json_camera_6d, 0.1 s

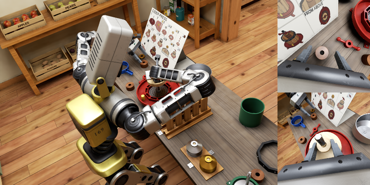R 97 -96 1476, 6 -1 100, 99 -15 -6, 43. L 25 -235 1775, 63 70 33, -44 68 -59, 76. Base. Camera 1139, -16 -71 -69
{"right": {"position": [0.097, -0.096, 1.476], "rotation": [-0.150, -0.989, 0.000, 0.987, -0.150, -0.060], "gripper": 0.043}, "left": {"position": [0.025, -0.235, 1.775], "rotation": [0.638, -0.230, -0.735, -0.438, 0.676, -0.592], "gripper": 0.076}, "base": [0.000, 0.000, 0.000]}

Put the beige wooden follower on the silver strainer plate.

{"right": {"position": [0.104, -0.067, 1.504], "rotation": [-0.149, -0.989, 0.000, 0.987, -0.149, -0.063], "gripper": 0.033}, "left": {"position": [0.025, -0.235, 1.775], "rotation": [0.638, -0.230, -0.735, -0.439, 0.676, -0.592], "gripper": 0.076}, "base": [0.000, 0.000, 0.000]}
